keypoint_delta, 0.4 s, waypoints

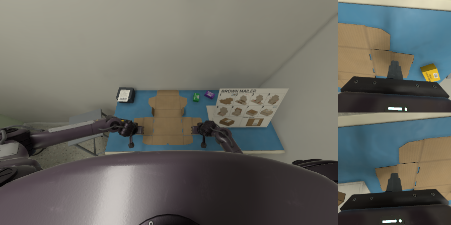R 189 744 256, -6 96 26, -100 -5 -1, 0. L -207 743 257, 5 96 27, -100 5 1, 0. Base. Camera 797, 0 88 48, 100 0 0

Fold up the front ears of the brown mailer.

R496535461504501499495500499 L505535459494501500503501500 B500500500
